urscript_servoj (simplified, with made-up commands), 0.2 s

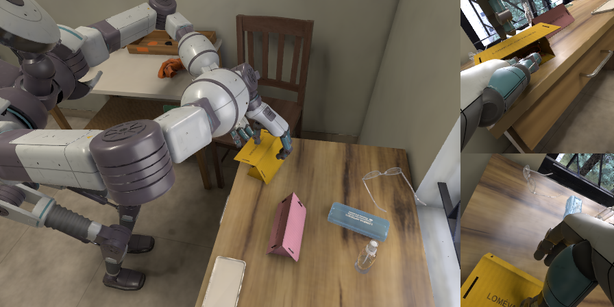R joints 139 20 -109 99 72 -83 110, 774 37 850, -12 7 -99, 87 -48 -14, 68, tips 22 13 153, 30 102 154, 6 102 154. L joints 124 65 -115 118 74 -17 19, 653 161 723, 2 -30 -95, -72 66 -22, 33, tips 73 -128 91, 37 -178 119, 5 -185 131. Torso joints 295. Base. Camera 766 -667 1548, -12 69 -71, 99 8 -10
right: servoj([2.4259, 0.3511, -1.9002, 1.7274, 1.2636, -1.4500, 1.9204])
right: rq_move(110)
right: set_thumb([0.022, 0.013, 0.153])
right: set_index([0.030, 0.102, 0.154])
right: set_middle([0.006, 0.102, 0.154])
left: servoj([2.1685, 1.1412, -2.0078, 2.0666, 1.2829, -0.2891, 0.3261])
left: rq_move(185)
left: set_thumb([0.073, -0.128, 0.091])
left: set_index([0.037, -0.178, 0.119])
left: set_middle([0.005, -0.185, 0.131])
set_torso([0.295])
set_base([0.000, 0.000, 0.0000])

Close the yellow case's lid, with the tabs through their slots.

right: rq_move(109)
right: set_index([0.030, 0.101, 0.154])
left: servoj([2.1766, 1.1438, -2.0107, 2.0712, 1.2973, -0.3059, 0.3221])
left: rq_move(189)
left: set_thumb([0.072, -0.128, 0.091])
left: set_index([0.037, -0.177, 0.119])
left: set_middle([0.005, -0.182, 0.134])
